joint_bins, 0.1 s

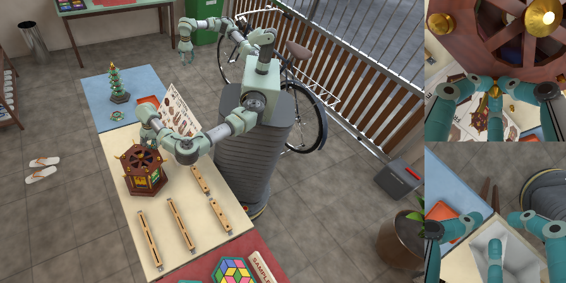R joints 101 58 -90 100 -125 121 37, 484 -350 305, 0 0 -100, -80 60 0, 34, tips 0 -25 146, 21 12 147, -22 12 146. L joints 86 52 -85 96 -129 113 40, 512 316 218, 0 0 -100, 84 55 0, 8, tips 0 11 145, 10 -5 145, -11 -6 145. Torso joints 395. Base. Camera 149 1103 1241, 5 -65 -76, -99 -15 7

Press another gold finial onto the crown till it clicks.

128 128 128 128 128 128 128 61 128 128 128 128 128 128 128 128 128 128 128 128 128 128 128 128 0 128 137 134 139 122 138 117 122 138 128 128 128 128
